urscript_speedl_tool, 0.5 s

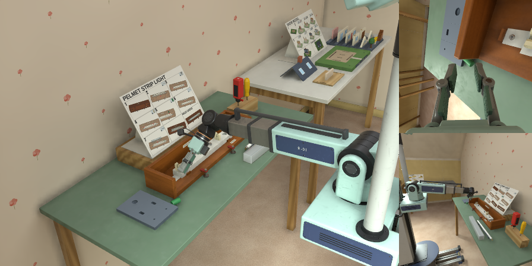R -118 988 1420, -56 70 -45, 19 63 75, 31. Base. Camera 1107, -3 50 86, 100 5 0

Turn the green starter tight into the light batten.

speedl(in_tool([-0.054, -0.054, 0.053, -0.10, 0.11, -1.38]), a=5)
rq_move(172)
set_base([0.000, 0.000, 0.000])
